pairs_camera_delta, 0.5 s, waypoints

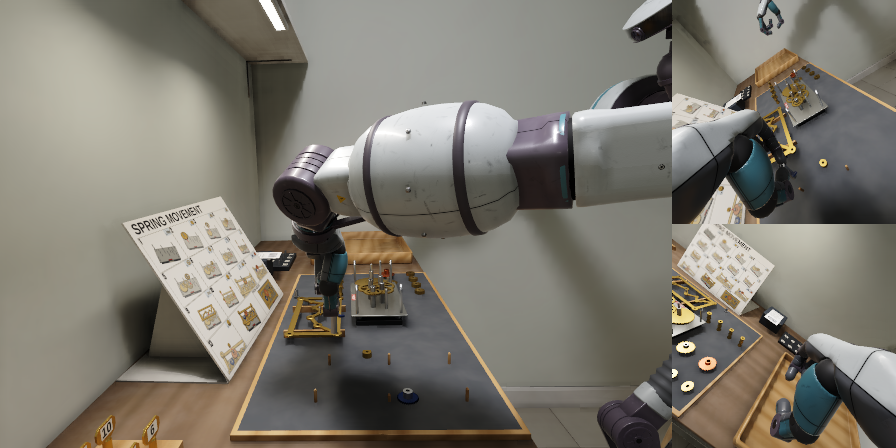R 190 -78 1323, 3 99 17, -100 4 -6, 19, tips 24 31 133, 25 86 135, 9 54 93. L -8 149 690, 3 99 15, 3 15 -99, 0, tips 24 -42 133, 27 -68 135, 9 -54 82. Base. Camera 357, -3 -99 -16

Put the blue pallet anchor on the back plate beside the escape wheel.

R: position x=+0 y=+0 z=+0 grip=+1 thumb thumb_x=+0 thumb_y=+0 thumb_z=+0 index index_x=+0 index_y=+0 index_z=+0 middle middle_x=+0 middle_y=+0 middle_z=+0 | L: position x=+16 y=-12 z=+20 rotation rx=-0.2 ry=-21.6 rz=-3.7 grip=+1 thumb thumb_x=+1 thumb_y=-10 thumb_z=-4 index index_x=+2 index_y=+10 index_z=-5 middle middle_x=+0 middle_y=-1 middle_z=-3 | base forward=+0 left=+0 turn_left=+0.0
